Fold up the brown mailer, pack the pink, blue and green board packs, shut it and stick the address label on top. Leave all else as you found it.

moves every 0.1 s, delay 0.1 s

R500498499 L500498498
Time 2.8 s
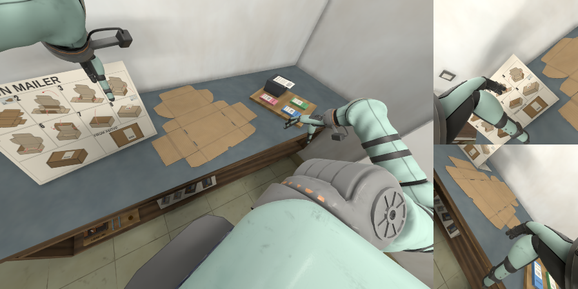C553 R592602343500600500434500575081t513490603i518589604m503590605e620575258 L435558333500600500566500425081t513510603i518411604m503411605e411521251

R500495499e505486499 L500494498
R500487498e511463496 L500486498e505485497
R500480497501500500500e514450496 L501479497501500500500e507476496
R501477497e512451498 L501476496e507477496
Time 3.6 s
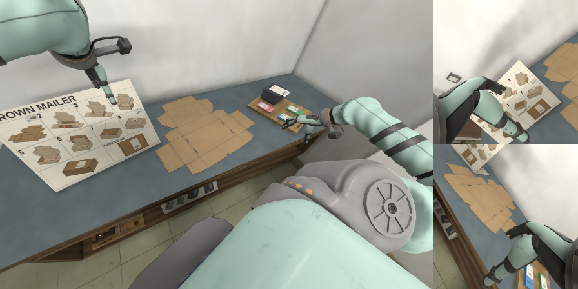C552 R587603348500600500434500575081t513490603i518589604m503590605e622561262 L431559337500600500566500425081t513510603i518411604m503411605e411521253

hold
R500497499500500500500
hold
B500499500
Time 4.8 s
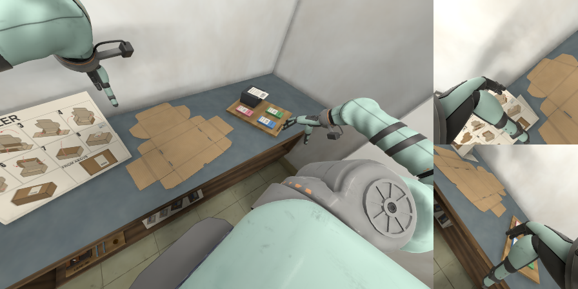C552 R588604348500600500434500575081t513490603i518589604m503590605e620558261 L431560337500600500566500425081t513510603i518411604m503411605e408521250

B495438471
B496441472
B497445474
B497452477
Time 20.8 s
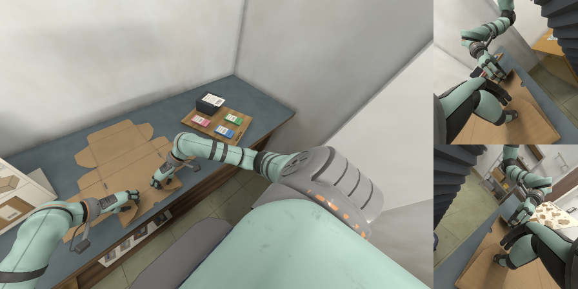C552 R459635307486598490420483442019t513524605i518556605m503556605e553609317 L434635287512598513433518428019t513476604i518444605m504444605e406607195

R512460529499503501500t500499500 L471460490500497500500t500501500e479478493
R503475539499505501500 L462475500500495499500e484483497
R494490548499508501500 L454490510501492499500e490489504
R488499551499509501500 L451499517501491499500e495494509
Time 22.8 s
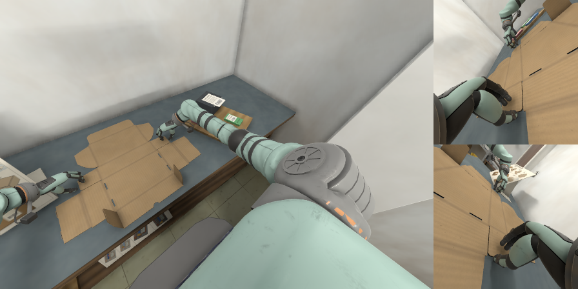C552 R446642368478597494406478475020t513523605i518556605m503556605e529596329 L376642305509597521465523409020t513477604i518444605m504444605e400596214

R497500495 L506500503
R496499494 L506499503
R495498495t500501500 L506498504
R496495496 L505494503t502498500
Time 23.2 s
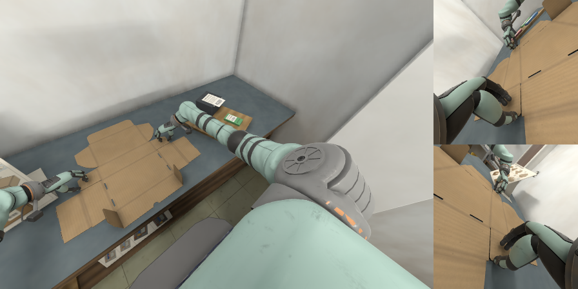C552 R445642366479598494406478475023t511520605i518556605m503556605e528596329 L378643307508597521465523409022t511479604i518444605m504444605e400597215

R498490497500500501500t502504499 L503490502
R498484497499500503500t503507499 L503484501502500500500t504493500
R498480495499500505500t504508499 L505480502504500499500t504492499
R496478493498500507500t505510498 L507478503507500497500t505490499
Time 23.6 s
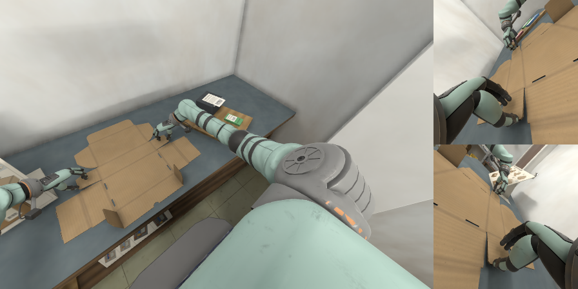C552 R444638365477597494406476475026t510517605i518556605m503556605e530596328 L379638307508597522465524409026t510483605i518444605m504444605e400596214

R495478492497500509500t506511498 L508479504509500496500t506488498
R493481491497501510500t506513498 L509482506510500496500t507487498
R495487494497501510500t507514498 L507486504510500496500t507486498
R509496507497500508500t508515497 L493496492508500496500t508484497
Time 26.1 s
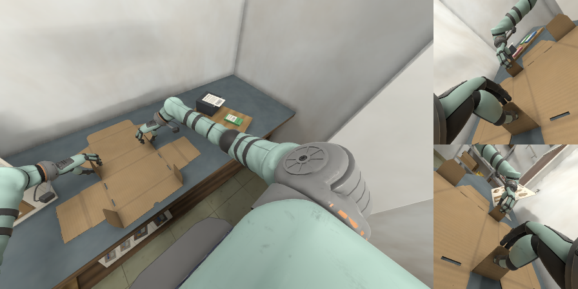C552 R429631352474596488413471461021t513522605i518556605m503556605e520594327 L394631320514596525452529417021t512478605i518444605m504444605e403594224

R485522484503500494500 L517522514494500504500
R492519491503500495500 L510519507496500503500
R501494500 L500494498t501497500
R510466507 L492467490
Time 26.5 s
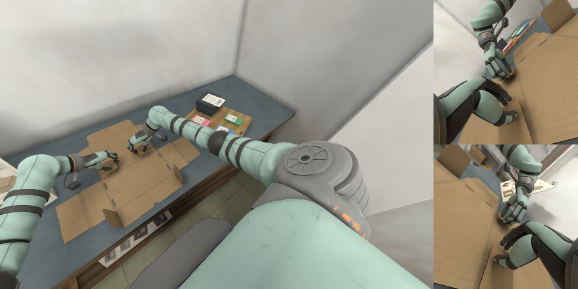C552 R422640346484598492411482459020t513523605i518556605m503556606e511593324 L401640327509598515450518415020t513477604i518444605m504444606e408592234

R519456512 L486457482500500500500t500499500
R526460514500499501500 L483460475500501499500t500501500
R535473515499496501500t500499500 L482473466501503499500
R544487514498494501500 L482486458501506499500
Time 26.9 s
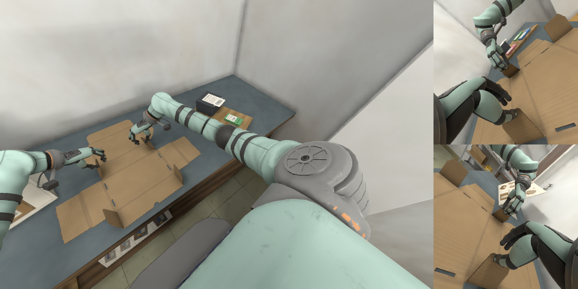C552 R429625351484599494411483458020t513524605i518556605m503556606e519590330 L395625320509598515449517415018t513475604i518444605m504444606e400590226

R548497512498494501500 L482497454501507499500t500501500
R549503511499493501500 L484503452501507498500
R550505511499492501500 L485505451501507498500
R550505510498492501500 L484505451501507498500
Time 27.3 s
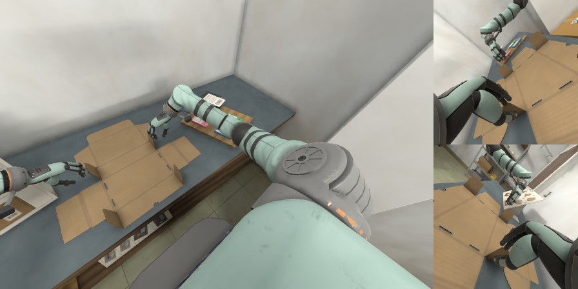C552 R449623356483598491415481451021t513523605i518556605m503556606e534592333 L388623301511598516442519421020t513477604i518444605m504444606e395591210

R549507510498493501500 L484507452501507498500
R547511511499494501500 L485511454501507499500
R539521510499495501500 L486522462500506499500
R529531509499496501500 L488531472500504499500
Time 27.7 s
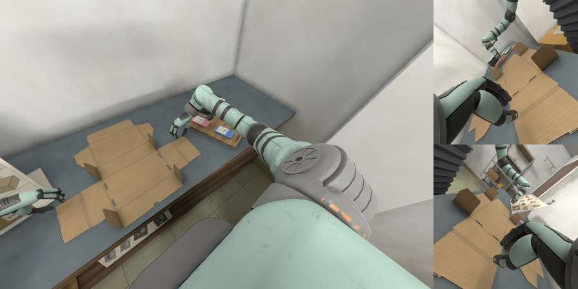C552 R470627361482598488421479443021t513523605i518556605m503556606e548593333 L381626281514598517435522427020t513477604i518444605m504444606e393593195

R516532506 L493532485
R505526502 L497527495
R501515499 L500515498
L501503499
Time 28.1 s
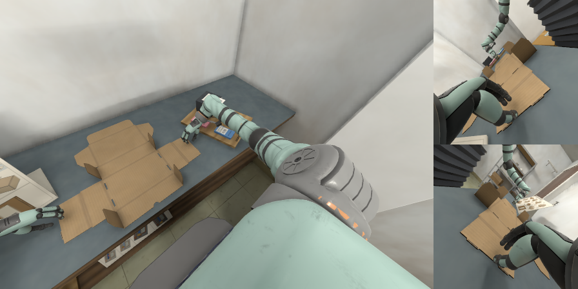C552 R477640364482597486423477440021t513523605i518556605m503556606e548596331 L377640273516597517433523430020t513477604i518444605m504444605e396596194

hold
hold
R499501499 L502501501
R496504498 L504504503
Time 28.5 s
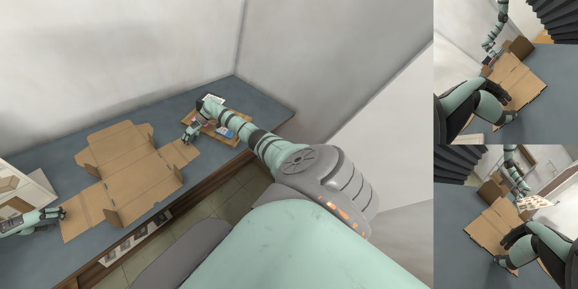C552 R477641364482597486423477440021t513523605i518556605m503556605e547596331 L377641273516597516432523430020t513477604i518444605m504444605e396597194

R495503496 L504503504
R496500495 L505500504
R496499495 L506499504
R496498494t500502500 L506498504
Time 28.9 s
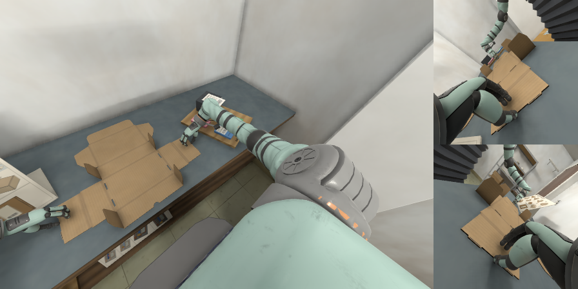C552 R476642363482597486423477440022t513521605i518556605m503556605e546597330 L379643275515597516432522430020t513477604i518444605m504444605e397598196

R497494495 L504495502
R498490497t500505499 L503490501
R498485498 L503484502501500499500t501495500
R497480496499500502500t501508498 L504480503502500498500t501493500
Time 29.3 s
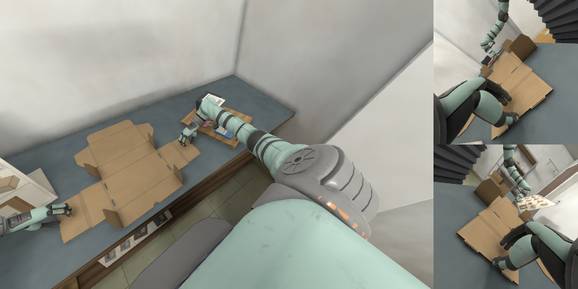C552 R474641361483597486423478440025t512518605i518556605m503556606e547597330 L380641276515598516432522430025t512482605i518444605m504444605e397597195

R495478493498500503500t501509498 L507478504503500498500t501491499
R492478491497499504500t501511498 L509478506503500497500t501489499
R490480489496499504500t502513498 L511480509504500496500t501487498
R488482488496500504500t502515497 L513482511504500496500t502485497
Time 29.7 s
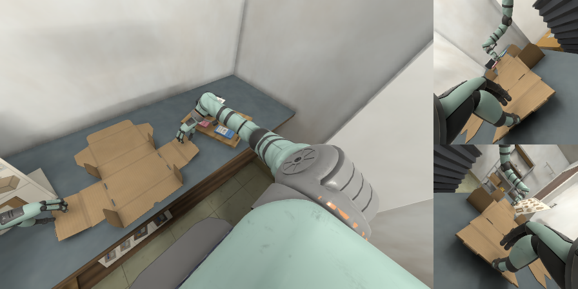C552 R472632359479597484424474440028t511515605i518556605m503556605e548595331 L382632278518597519433526430028t512485606i518444605m504444606e395596194

R486486487t503516497 L514486512t502483497
R489489489t503517497 L512489510t502482496
R506486504501500498500t503517497 L495485495498501501500t502483496
R519479519504500495500t503510498 L481479482496500504500t502487497
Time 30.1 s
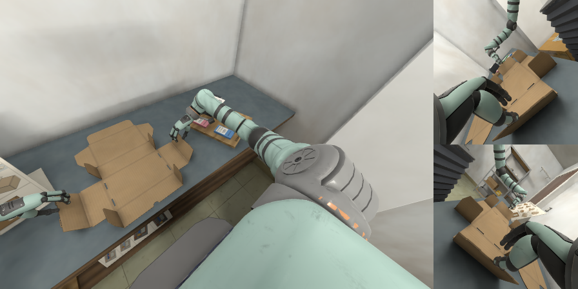C551 R467625355477596482425471441020t512524604i518556605m503556605e547595332 L387625283520596521434529431020t512477605i518444605m504444605e394595196

R505472509507500492500t500496501 L495472489495500509500t500503501
R482473492508499490500t499491502 L519473503495500512500t499509502
R465484490507499492500 L530484505500499513500t499510502
R456497495505499494500t499494501 L532496500506499514500
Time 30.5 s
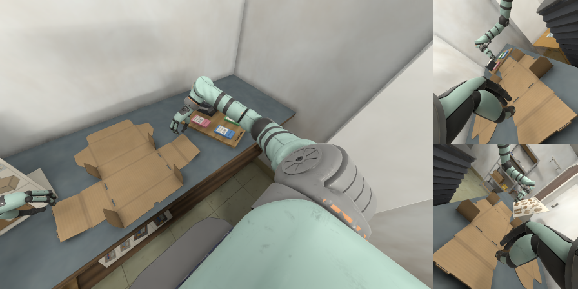C552 R468616358488599491422485439015t513529603i518556605m503556605e547587337 L386616279508599514431516429013t513470603i518444605m504444605e390588192

R452503498504499495500 L533502496509500513500
R452504499504499496500 L532503495510500513500
R453504498504499497500 L533503495510500513500e519523485
R457503498504499497500 L534503495510500513500
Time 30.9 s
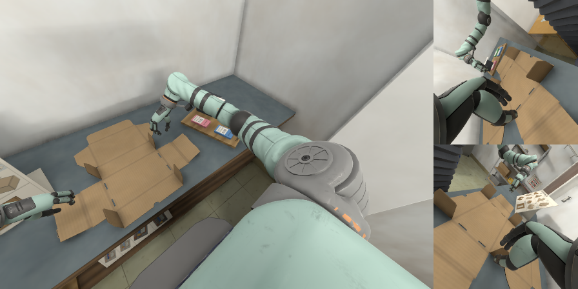C552 R448617358497600496423495437020t513523604i518556605m503556605e527582337 L399616279487596525429509430019t513476604i518444605m504444605e395594184

R475502499503499498500 L534504496510500513500
R492500499 L533504496510500513500
L533504496509500513500
L531503496509500513500
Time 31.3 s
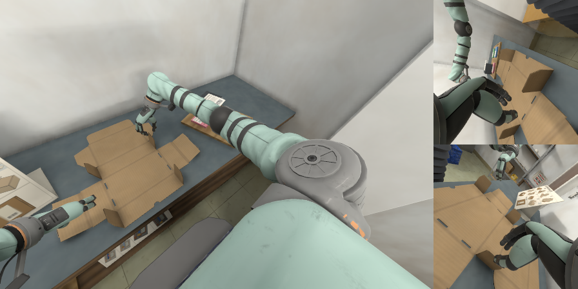C552 R436618358501600500424500435020t513523604i518556605m503556605e513577335 L413618278468586539428505430020t513477604i518444605m504444605e405604178

L519501498506500508500
L507499499
Le503502502
hold
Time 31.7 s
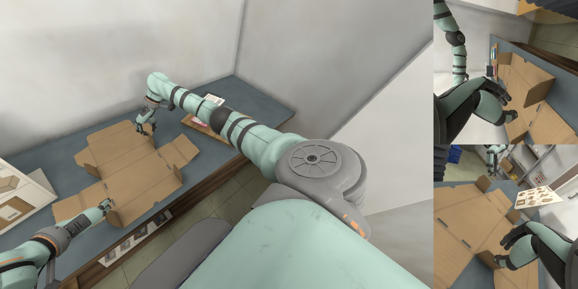C552 R436618358500600500424500436020t513523604i518556605m503556605e512577335 L421618277458578546428502431020t513477604i518444605m504444605e412610176

R501498499
hold
hold
R502498499
hold
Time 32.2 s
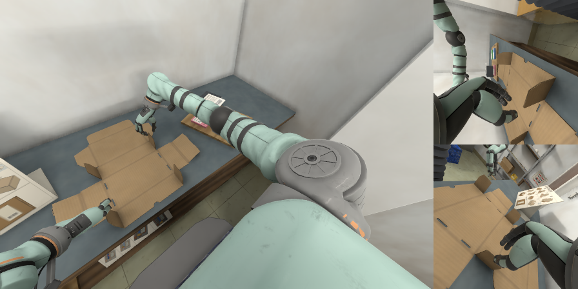C552 R436618358500600500424500436020t513523604i518556605m503556605e512577335 L421619277458578546428502431020t513477604i518444605m504444605e413611176

hold
hold
R524498503498501503500 L484499498496501494500
R547497508496501505500 L467498496493501488500
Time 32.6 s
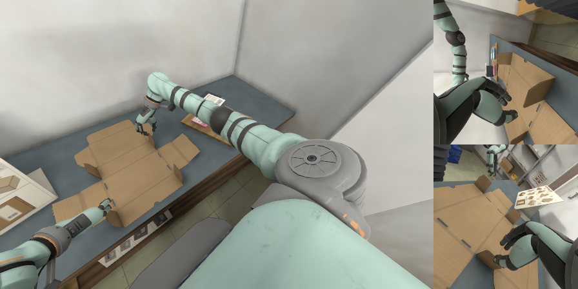C552 R437618358499600500424499436020t513523604i518556605m503556605e513577335 L420619277460579546428503431020t513477604i518444605m504444605e413611176

R556498511495501506500 L462496496492501486500
R556498511494501506500 L462496497492501486500e475477503
R555498510494501507500 L461496496492501485500e479480506
R553500509494501506500 L461496496492501485500
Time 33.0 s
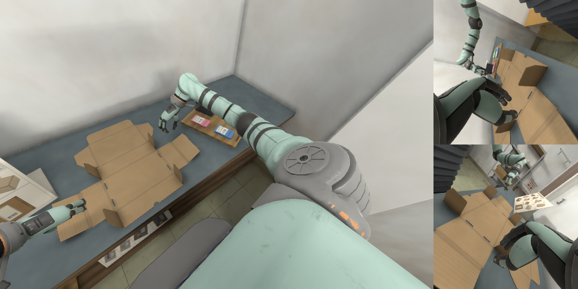C552 R460617362490599493423488438020t513523604i518556605m503556605e535584338 L404618275478591536428510431020t513477604i518444605m504444605e401600175

R547508507495500505500 L461496496492500486500
R538519505496500504500 L461497496492500486500
R520535501497500502500 L461498496493501486500
R504545498 L463500496493501486500
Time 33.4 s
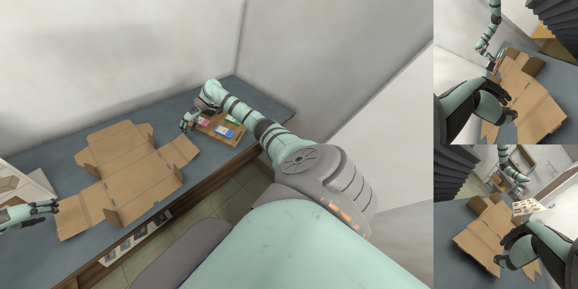C552 R478624365482598487423478440020t513523604i518556605m503556605e552588336 L387618273500597524430517431020t513477604i518444605m504444605e393591180

R498542496 L471512498494501489500
R497531496 L481525499495500493500
R499516497 L493537501497500496500
L502542502
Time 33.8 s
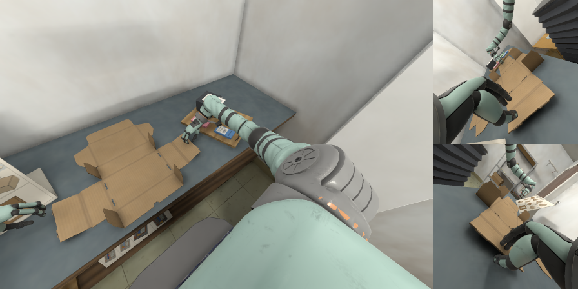C552 R478640364482597485424477440020t513523604i518556605m503556605e548595331 L376625272516597516432523430020t513477604i518444605m504444605e390588189

L505537502
L505528501
L503515500
hold
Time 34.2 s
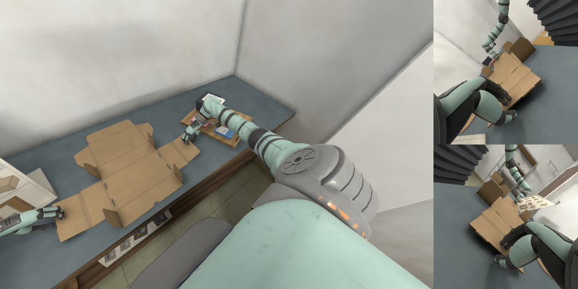C552 R478641364483597486424478440020t513523604i518556605m503556605e547595331 L377641273517597516432523430020t513477604i518444605m504444605e394594194

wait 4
R500499499
hold
hold
R498502498 L502502501
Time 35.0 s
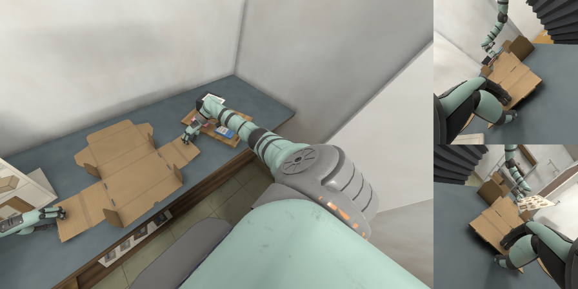C552 R477641364483597486424478440020t513523604i518556605m503556605e547595331 L377641274516597516432522430020t513477604i518444605m504444605e394595194

R496504496 L504505503
R496503495 L505503504
R496501495 L505500503
R496499495 L506499504
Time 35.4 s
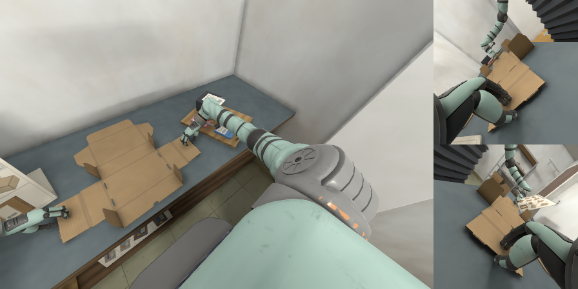C552 R476642363483597486423478440021t512522604i518556605m503556605e546596331 L378643275516597516432522430020t513477604i518444605m504445605e395595195

R495499494t501504500 L506499504
R496495496 L505495504t501495500
R498490497t501508499 L504490503t501492500
R498484497499500501500t501509499 L504484502501500499500t501490499
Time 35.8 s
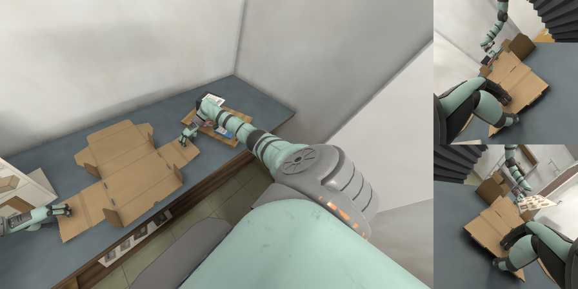C552 R474642362483598486423478440025t512517605i518556605m504555605e546596331 L380642276515598516432522430027t512484605i518444605m504445605e395595195

R497481496499501502500t501508499 L505480502502500499500t501490499
R496479494498500503500 L507478504503500498500t501492498
R494478492497500504500 L509479506504500497500t501493498
R491480491497500504500 L510481508504500496500
